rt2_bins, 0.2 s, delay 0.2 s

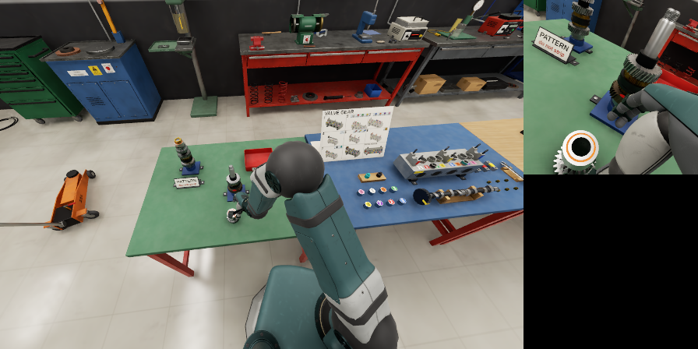R 350 429 83, -16 31 -94, 88 47 0, 76, tips 15 1 125, 21 92 125, 4 93 126. Base. Camera 12 196 842, 59 19 -79, 30 -95 0

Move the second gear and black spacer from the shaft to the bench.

0 157 124 150 133 129 112 43 128 128 128 128 128 128 128 128 128 128 128 128
